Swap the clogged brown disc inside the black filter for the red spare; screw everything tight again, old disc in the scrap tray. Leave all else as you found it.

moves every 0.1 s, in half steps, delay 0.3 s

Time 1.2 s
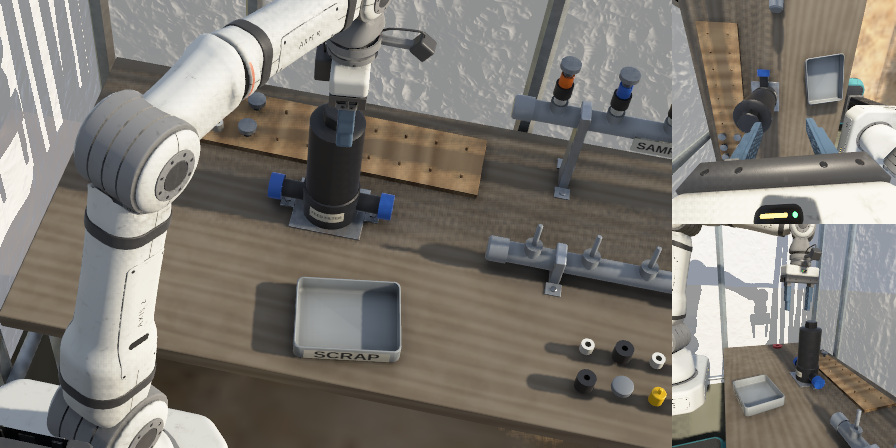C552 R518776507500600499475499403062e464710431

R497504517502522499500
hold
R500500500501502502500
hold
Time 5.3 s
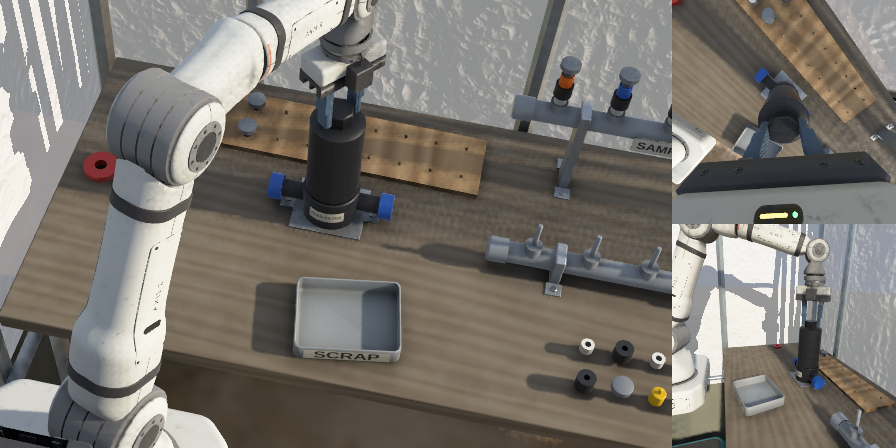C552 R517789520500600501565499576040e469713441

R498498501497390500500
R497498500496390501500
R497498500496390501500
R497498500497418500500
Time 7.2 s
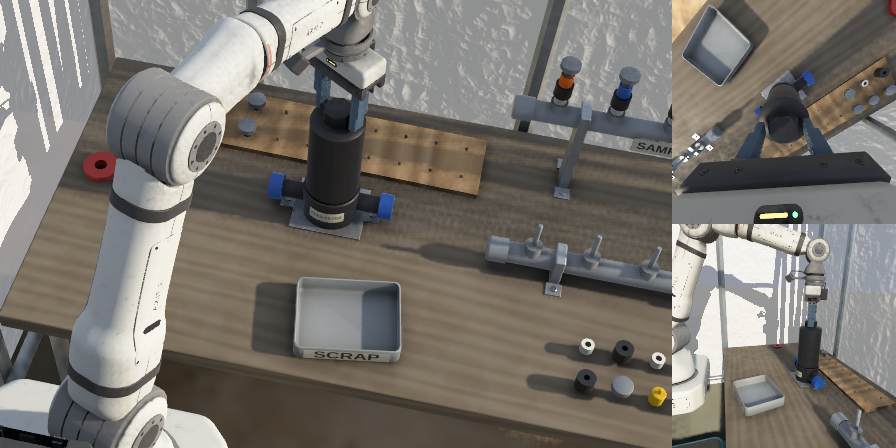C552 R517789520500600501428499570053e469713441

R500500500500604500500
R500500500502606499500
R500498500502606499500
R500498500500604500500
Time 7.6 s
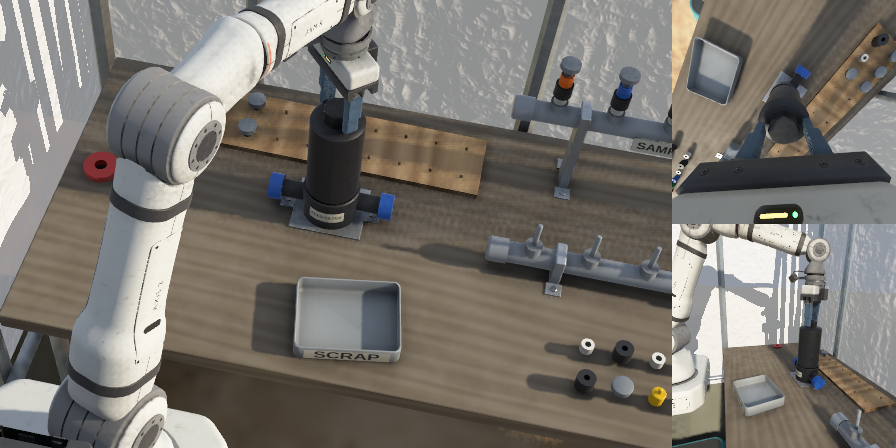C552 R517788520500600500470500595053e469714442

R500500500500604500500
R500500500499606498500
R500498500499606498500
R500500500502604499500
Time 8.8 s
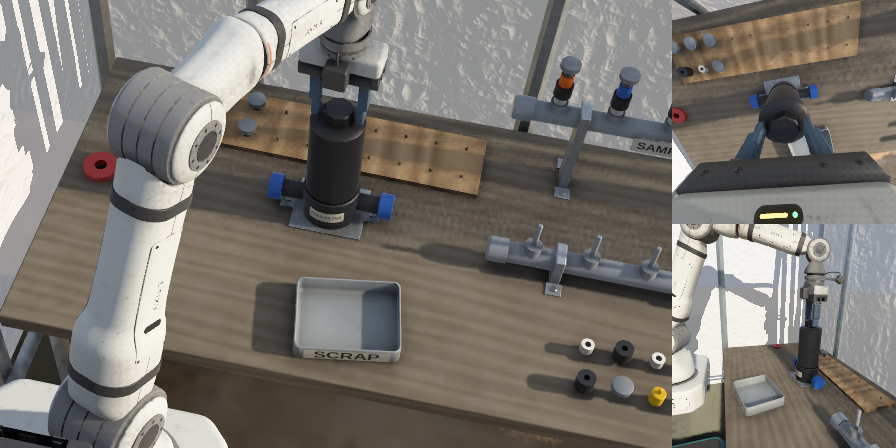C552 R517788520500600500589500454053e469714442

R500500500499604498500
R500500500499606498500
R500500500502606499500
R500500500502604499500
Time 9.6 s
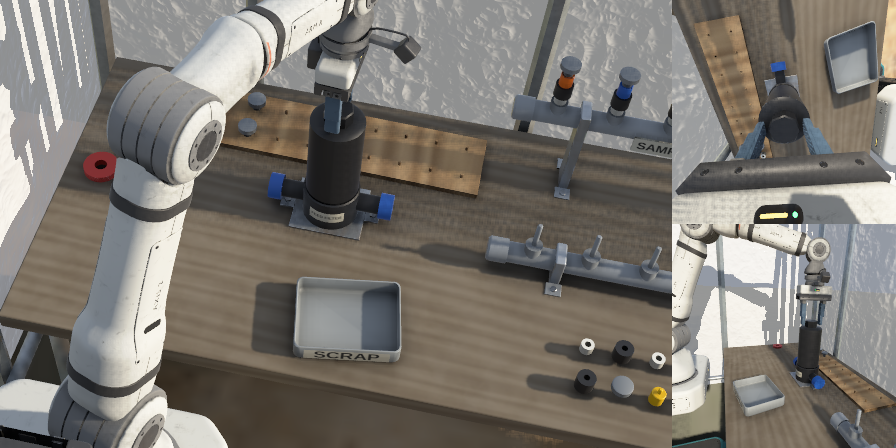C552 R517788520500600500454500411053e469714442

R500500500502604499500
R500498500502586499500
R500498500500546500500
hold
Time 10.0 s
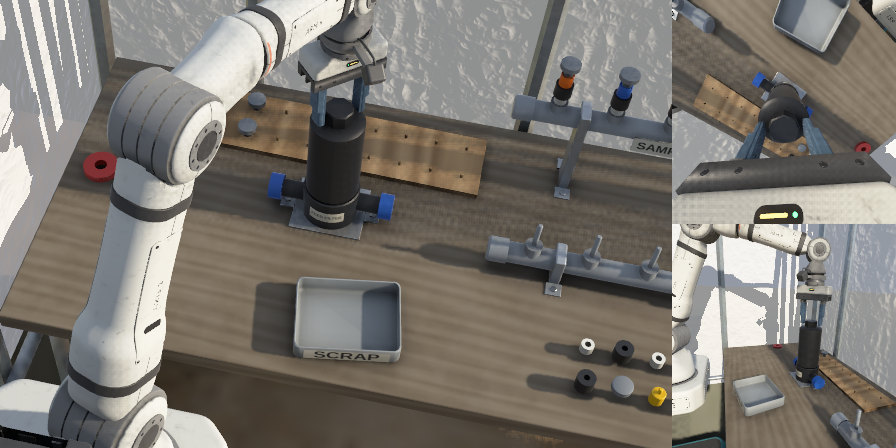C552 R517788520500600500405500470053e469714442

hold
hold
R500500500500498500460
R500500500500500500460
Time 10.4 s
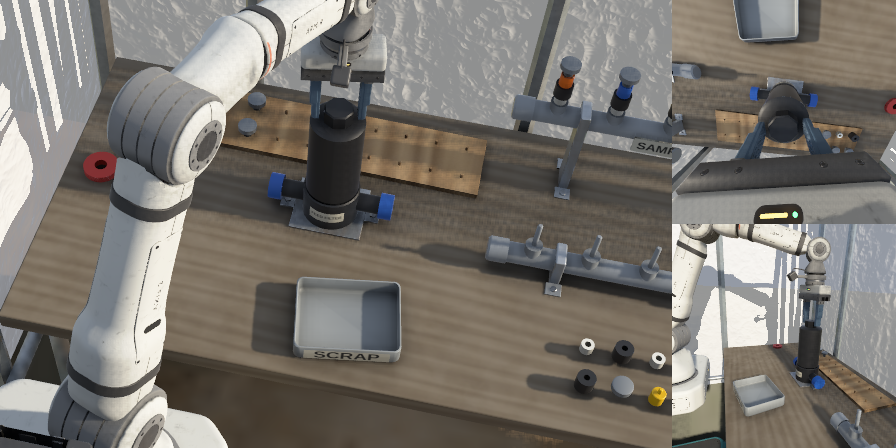C552 R517788520500600500400500500053e469714442

R500500500500500500460
R500500500500500500460
R500500500500500500460
R499500498500500500490
R499500498500480500490
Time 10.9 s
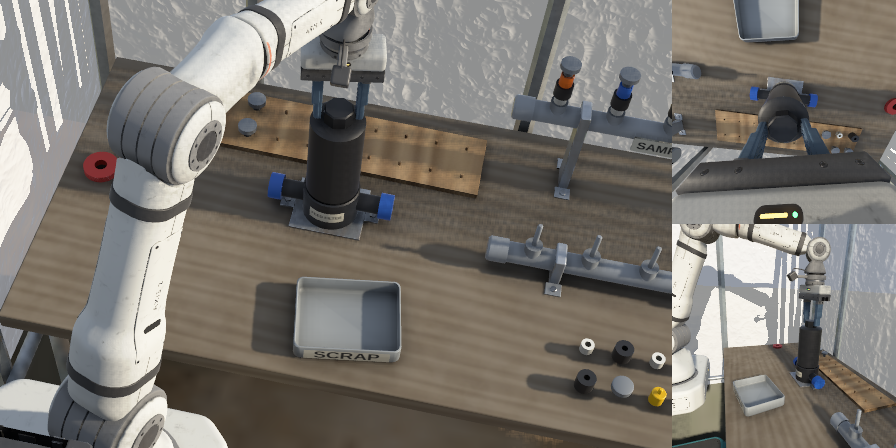C552 R517788520500600500400500499040e469714442

R499500498500440500490
R499500498498408501500
R499500498498396501500
R499500498498394501500
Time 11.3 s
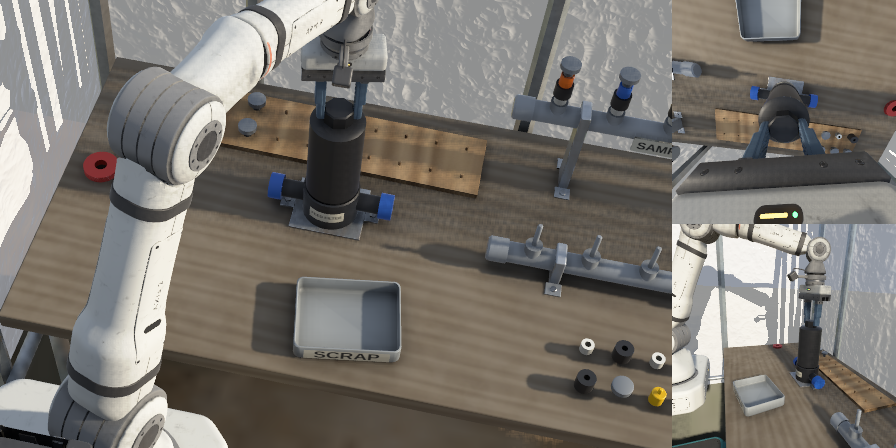C552 R517788520500600500401500488040e469714442

R499500498498394501500
R499500498498394501500
R500500500498394501500
R500500500497396502500
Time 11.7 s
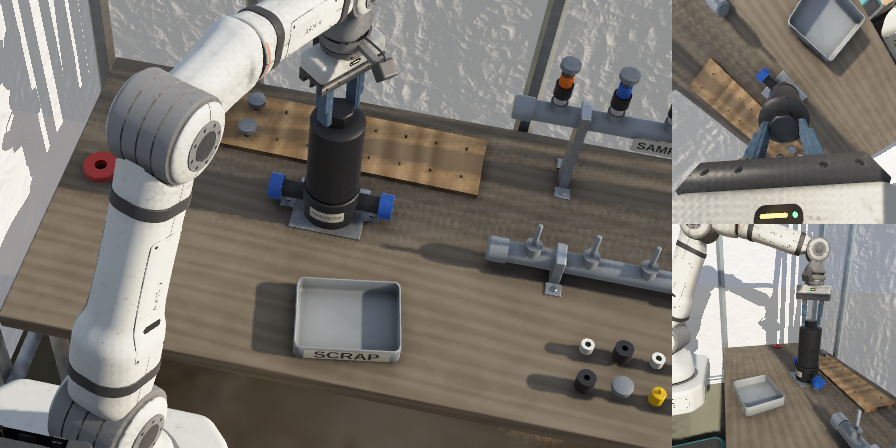C552 R517788520500600501437501422040e469713441

R500500500497396502500
R500500500496394501500
R500500500496394501500
R500500500496396501500
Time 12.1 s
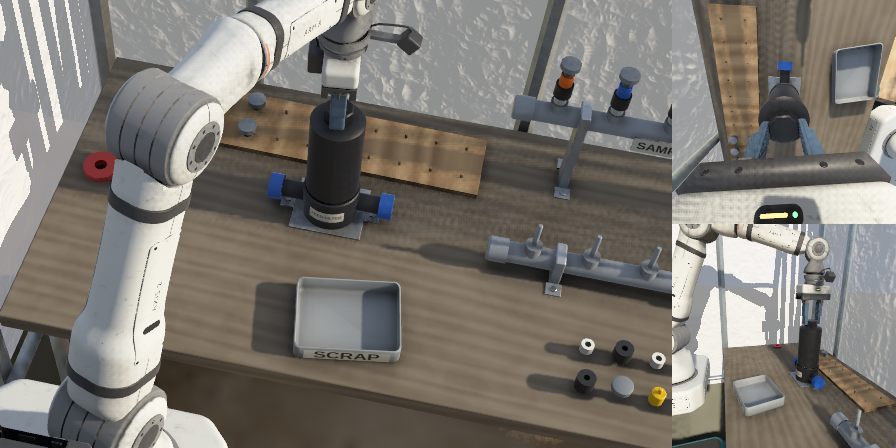C552 R517788520500600501510501401040e469713441

R500500500496396501500
R500500500497394500500
R500500500497394500500
R500500500497394500500
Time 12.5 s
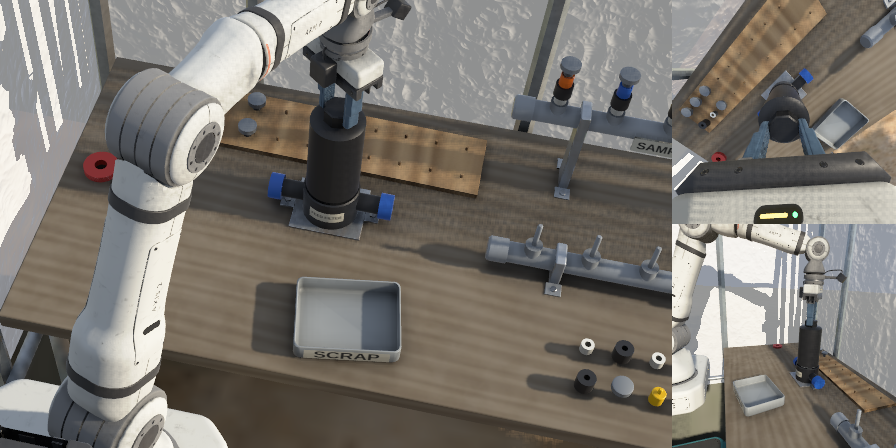C552 R517788519500600501578501437040e469713441

R498500501497394500500
R498500501497396500500
R498500501497396500500
R498500501497394500500
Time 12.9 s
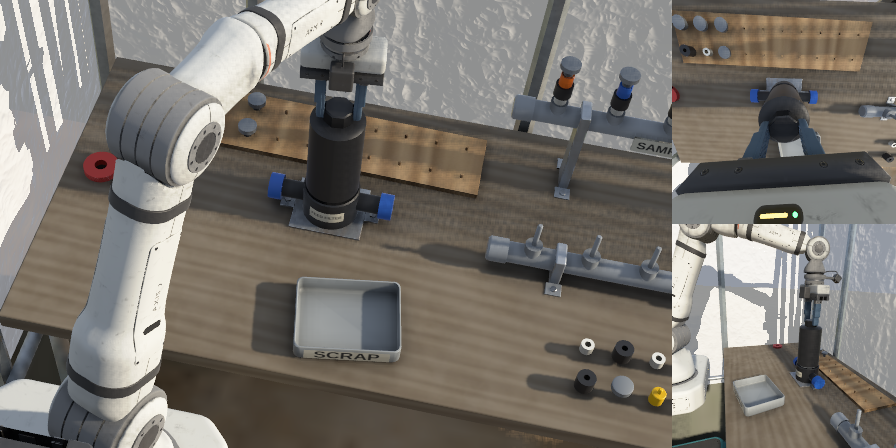C552 R517788519500600501599500511040e469713441

R498500501497394500500
R498500501498394501500
R498500501498394501500
R498500501498396501500
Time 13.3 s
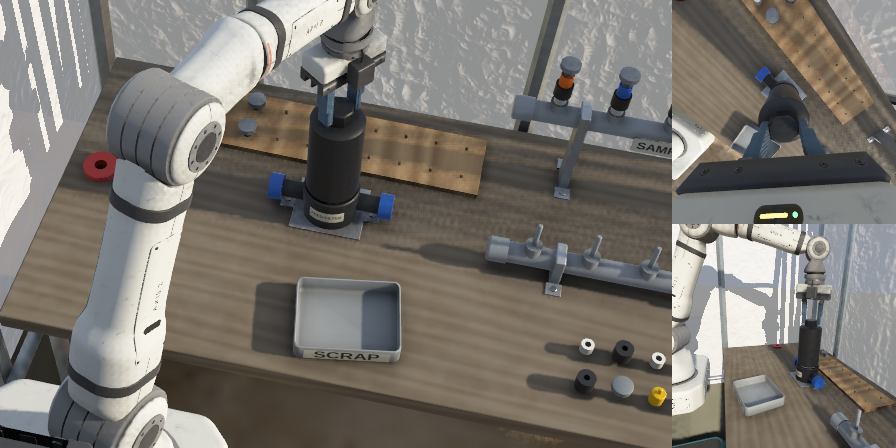C552 R517787519500600500563500578040e469713441

R497500500498396501500
R497500500498394501500
R497500500498394501500
R497500500497414500500
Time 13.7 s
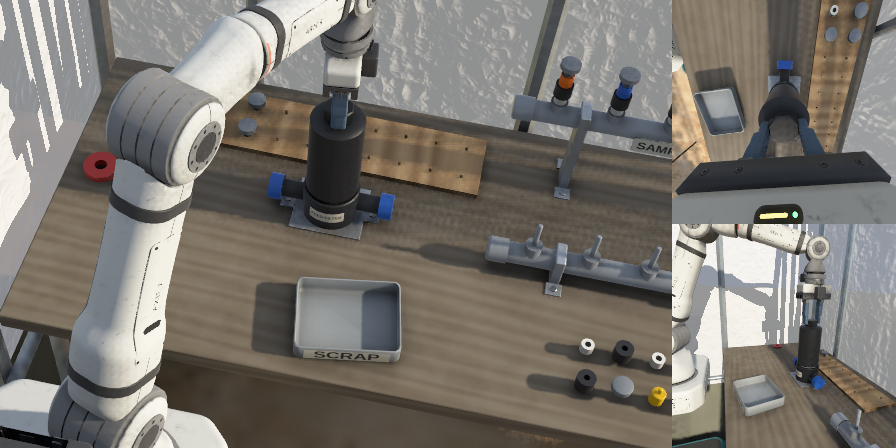C552 R517787520500600501490499599040e469713441

R497500500497456500500
hold
hold
R500500500500500500500
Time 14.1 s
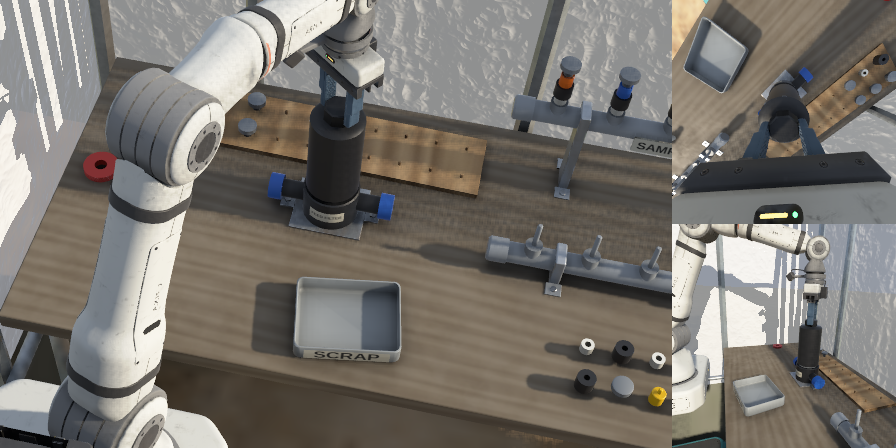C552 R517787520500600501430499571040e469713441

hold
hold
hold
R500500500500500500513
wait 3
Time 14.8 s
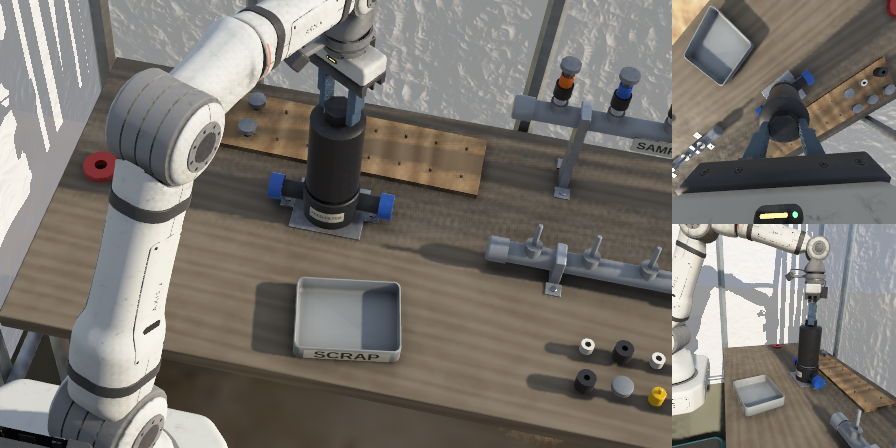C552 R517787520500600501428499570040e469713441

R500498500500502500500
R499500498497532500500
R499502498497574500500
R498502501500598500500
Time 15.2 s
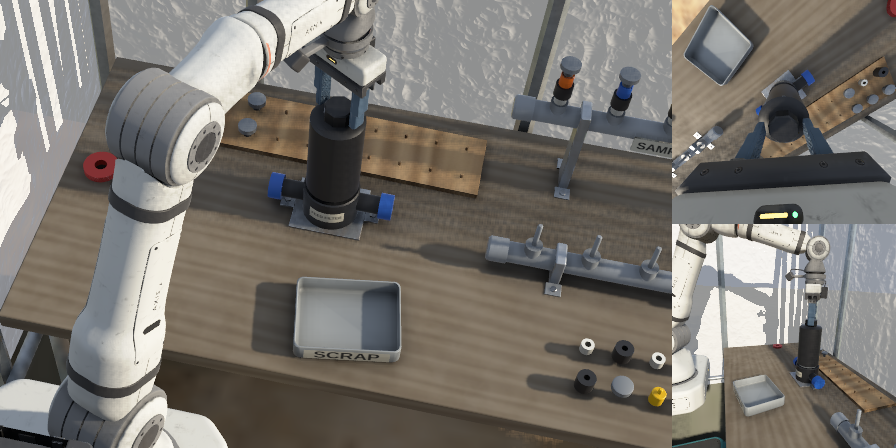C552 R517787520500600501428499570053e469713441

R500500500502604499500
R499500498500606500500
R499500498500606500500
R500500500499604498500
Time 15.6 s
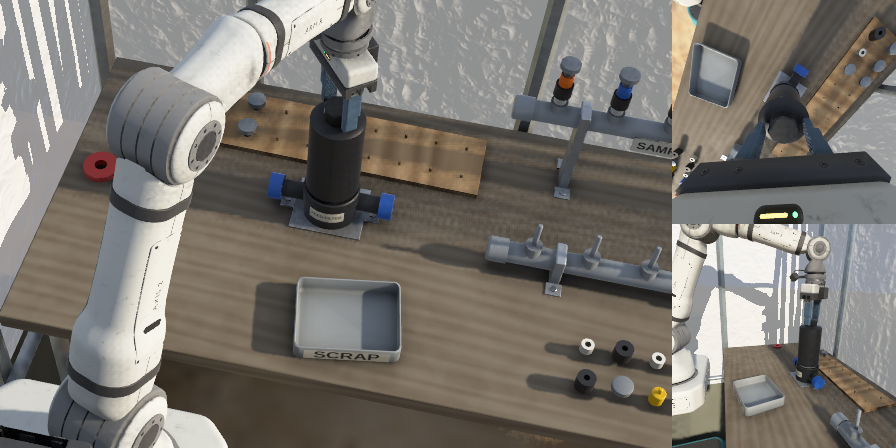C552 R517787520500600500476500597053e469713442

R500500500500604497500
R500500500502606499500
R500500500500606500500
R500498500500604500500
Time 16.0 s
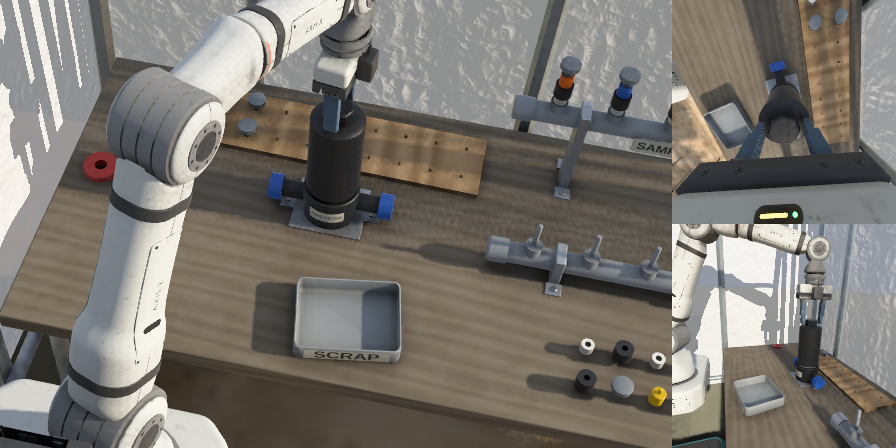C552 R517787520500600500551500586053e469713442

R500500500502604499500
R500500497502606499500
R502500499500606500500
R500500500500604500500
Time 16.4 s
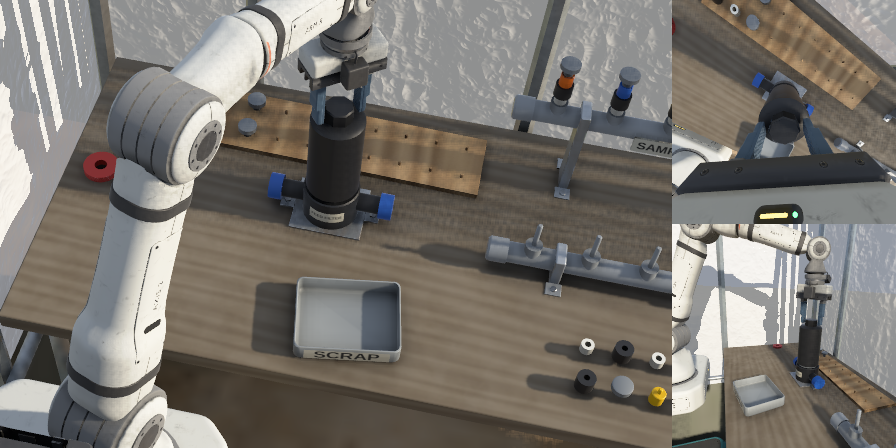C552 R517787520500600500597500525053e469713442

R500500500499604498500
R499498498500574500500
R500500500500532500500
R500500500
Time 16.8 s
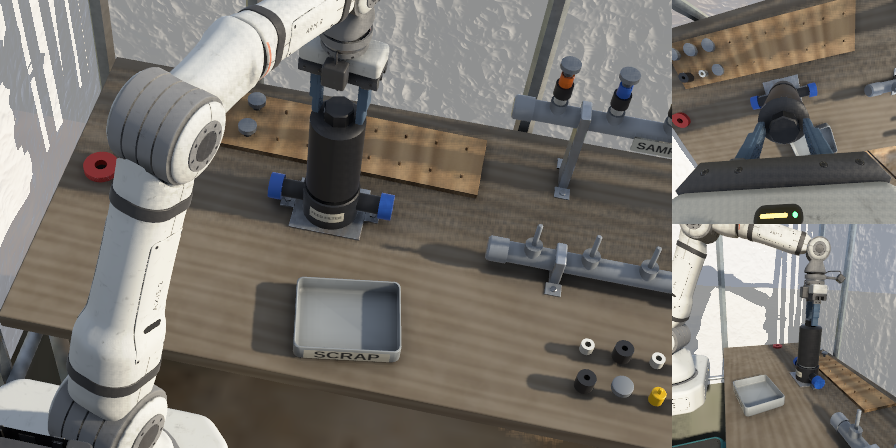C552 R517788520500600500586500449053e469714442

hold
R500500500500500500460
R500500500500500500460
R500500500500500500460
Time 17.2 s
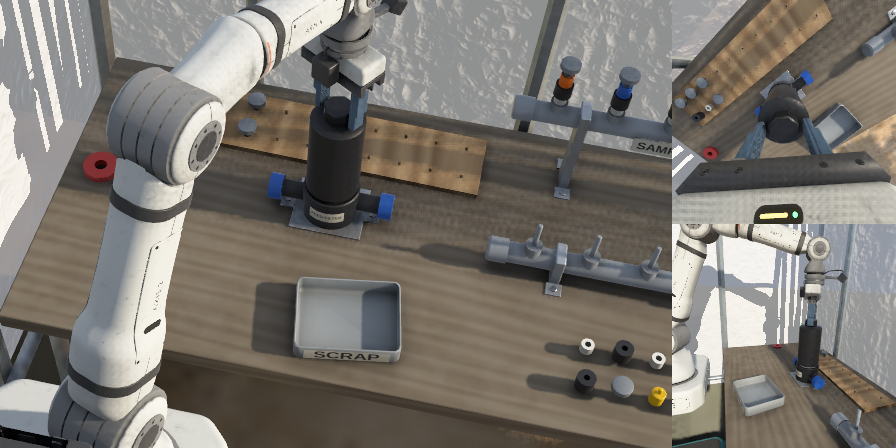C552 R517788520500600500571500430053e469714442

R500500500500498500460
R499500498500498500460
R500500500500500500500
R500500500500500500500
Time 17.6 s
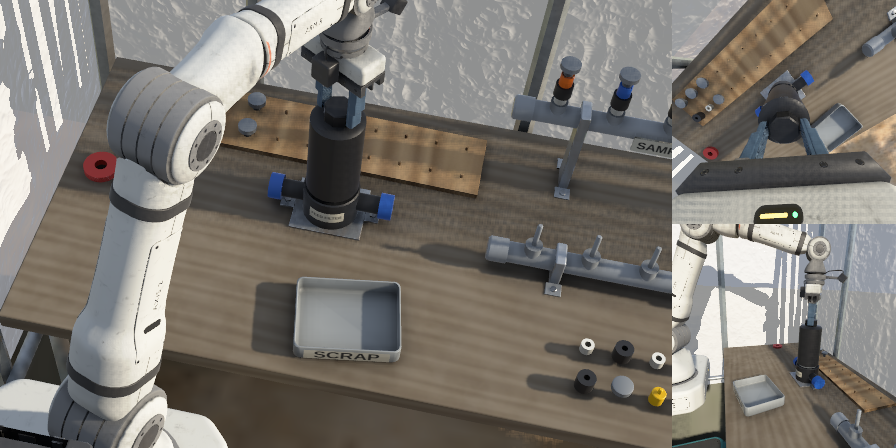C552 R517788520500600499571500430041e469714442

R500500500500472500500
R500500500500432500500
R500500500500408500500
R500500500498402501500
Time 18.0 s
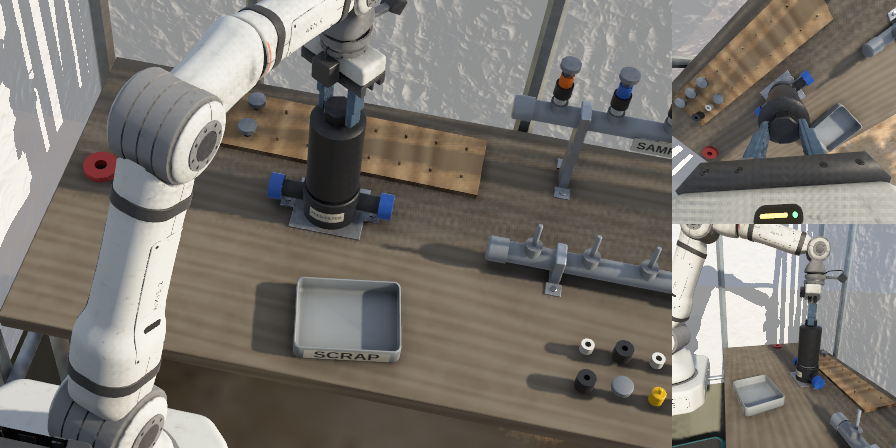C552 R517788520500600500577500436040e469714442

R500500500498402501500
R500500500498402501500
R500500500498402501500
R498500501498402501500
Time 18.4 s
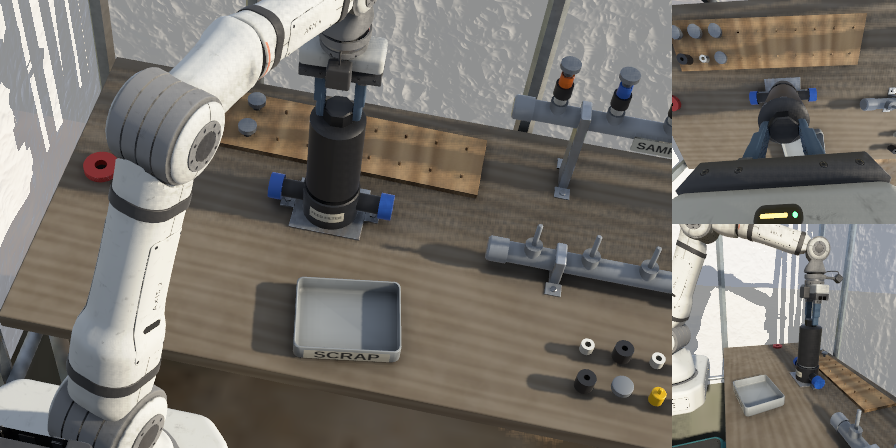C552 R517787520501600500600499501040e469713442

R498500501498402501500
R498500501497402502500
R498500501497402502500
R498500501497400502500
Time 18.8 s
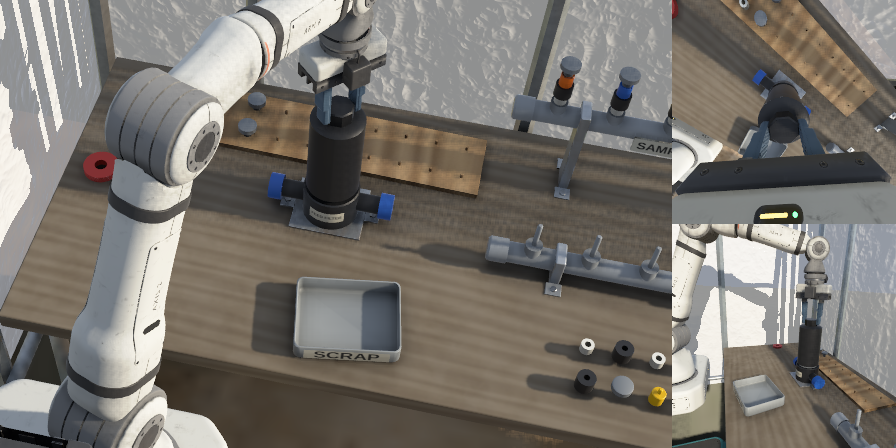C552 R517787520501600501574499568040e469713441

R498500501497400502500
R498500501497402502500
R498500501497402502500
R498500501497404502500
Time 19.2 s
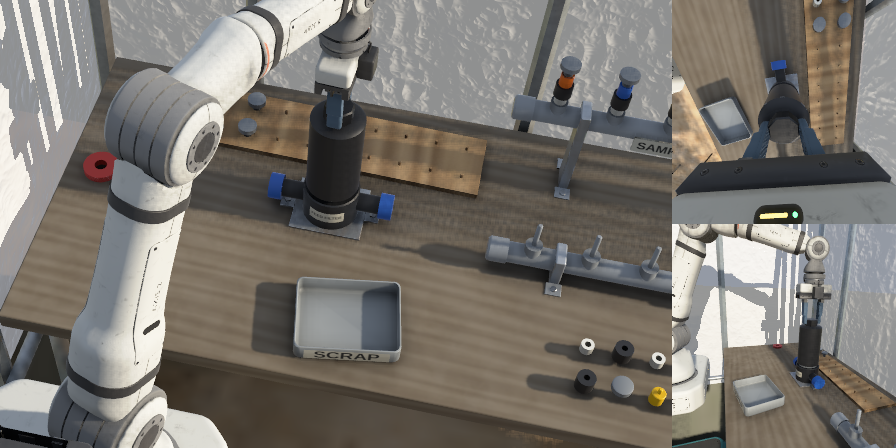C552 R517787520501600501509499600040e469713441

R498496501497432502500
R499492498498470501500
hold
hold
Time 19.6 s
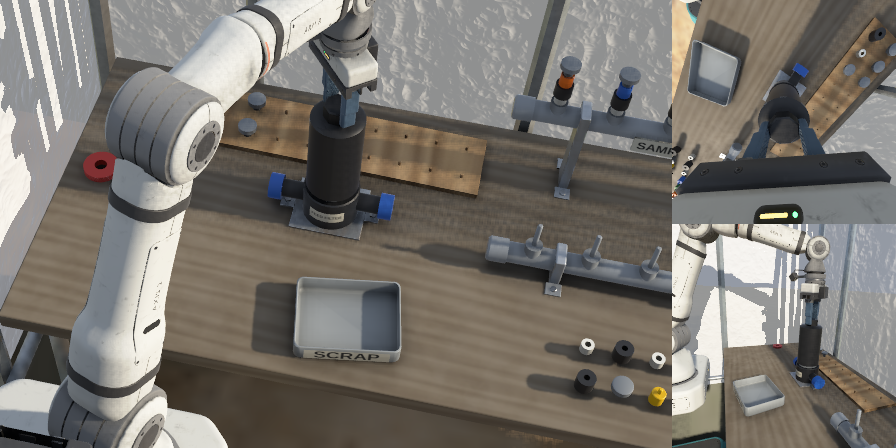C552 R517787520501600501447500585040e469713441

hold
R500472500
R499444498
R500412500
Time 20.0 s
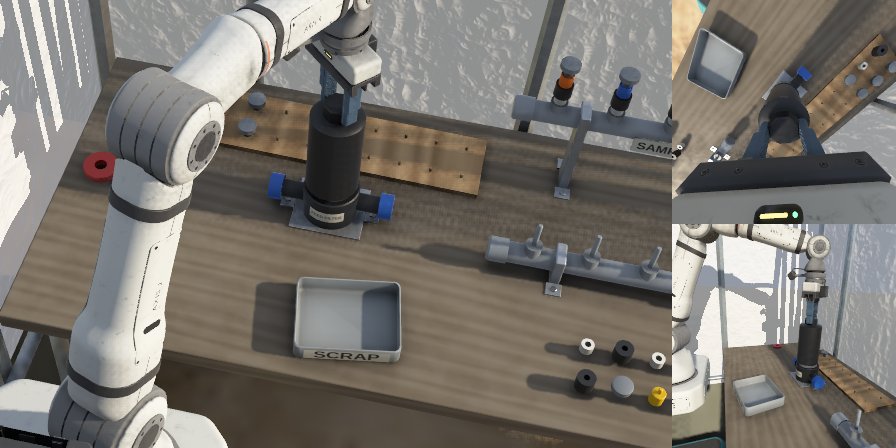C552 R517786520500600500444500583040e469713442

R501388502
R504384499500506500500
R510396497500516500500
R527424496500540500500
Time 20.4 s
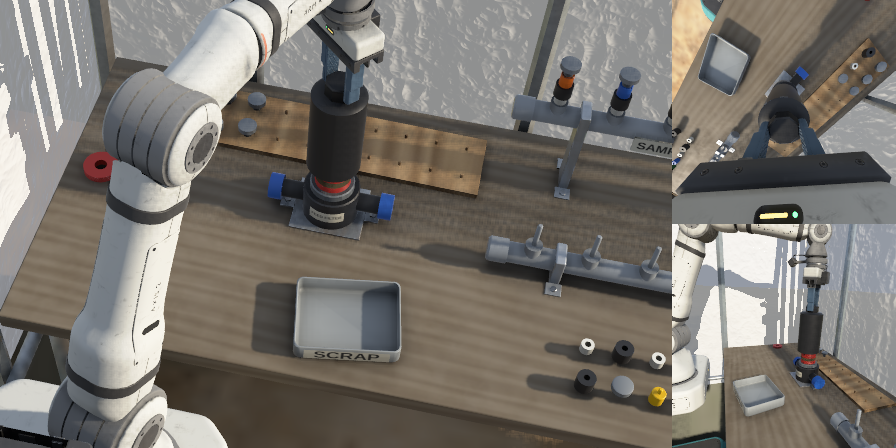C552 R517769520500600500444500583040e468713441

R543452492500568500500
R555476488500588500500
R561492486500600497500
R566500485500604497500
